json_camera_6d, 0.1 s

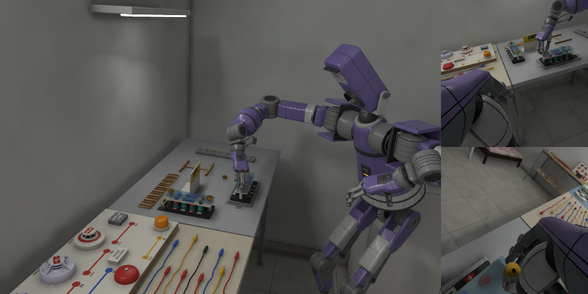R 90 158 1535, -4 94 35, 13 35 -93, 18, tips 15 30 124, 24 62 126, 7 64 125, -10 41 60. L 459 164 1125, 6 71 70, 97 14 -21, 96, tips 15 12 123, 21 -106 124, 4 -106 125, -13 -107 122. Base. Camera 1582, 5 -94 -35
{"right": {"position": [0.090, 0.158, 1.535], "rotation": [0.991, -0.007, 0.137, 0.131, 0.349, -0.928], "gripper": 0.018, "thumb": [0.015, 0.030, 0.124], "index": [0.024, 0.062, 0.126], "middle": [0.007, 0.064, 0.125], "ring": [-0.010, 0.041, 0.060]}, "left": {"position": [0.459, 0.164, 1.125], "rotation": [0.247, -0.689, 0.681, 0.967, 0.135, -0.214], "gripper": 0.096, "thumb": [0.015, 0.012, 0.123], "index": [0.021, -0.106, 0.124], "middle": [0.004, -0.106, 0.125], "ring": [-0.013, -0.107, 0.122]}, "base": [0.000, 0.000, 0.000]}

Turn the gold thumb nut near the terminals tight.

{"right": {"position": [0.090, 0.158, 1.535], "rotation": [0.975, 0.116, -0.187, -0.215, 0.317, -0.924], "gripper": 0.003, "thumb": [0.017, 0.039, 0.121], "index": [0.023, 0.056, 0.124], "middle": [0.006, 0.058, 0.123], "ring": [-0.010, 0.041, 0.059]}, "left": {"position": [0.459, 0.165, 1.125], "rotation": [0.247, -0.689, 0.682, 0.967, 0.134, -0.215], "gripper": 0.096, "thumb": [0.015, 0.012, 0.123], "index": [0.021, -0.106, 0.124], "middle": [0.004, -0.106, 0.125], "ring": [-0.013, -0.107, 0.122]}, "base": [0.000, 0.000, 0.000]}
